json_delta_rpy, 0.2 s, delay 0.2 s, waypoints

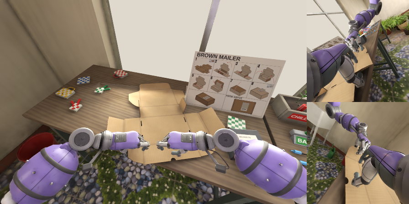R 367 -54 46, 8 42 -90, 18 89 43, 22, tips 17 20 106, 17 71 108, 6 43 74, -10 40 66. L 370 46 45, 7 -42 -90, -14 89 -43, 24, tips 15 -15 110, 18 -63 107, 6 -43 74, -10 -40 66. Base. Head -1 45. Camera 162 -1 531, 71 -1 -71, -1 -100 0

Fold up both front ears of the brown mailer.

{"right": {"position": {"x": 0.0, "y": 5.5, "z": -29.0}, "rotation": {"roll": 2.7, "pitch": -0.5, "yaw": 0.1}, "grip": 0.17, "thumb": {"thumb_x": 0.2, "thumb_y": 3.3, "thumb_z": 0.0}, "index": {"index_x": -0.3, "index_y": -2.6, "index_z": -0.1}, "middle": {"middle_x": 0.0, "middle_y": 0.0, "middle_z": 0.4}, "ring": {"ring_x": -0.3, "ring_y": 0.0, "ring_z": 0.2}}, "left": {"position": {"x": -0.4, "y": -6.3, "z": -28.4}, "rotation": {"roll": -2.8, "pitch": -0.5, "yaw": 0.0}, "grip": 0.00, "thumb": {"thumb_x": 2.1, "thumb_y": -16.5, "thumb_z": -5.1}, "index": {"index_x": 0.9, "index_y": 4.2, "index_z": -3.0}, "middle": {"middle_x": 0.0, "middle_y": 0.0, "middle_z": -3.3}, "ring": {"ring_x": 0.3, "ring_y": 0.0, "ring_z": -2.0}}, "head": {"pan": 0.6, "tilt": 0.0}}
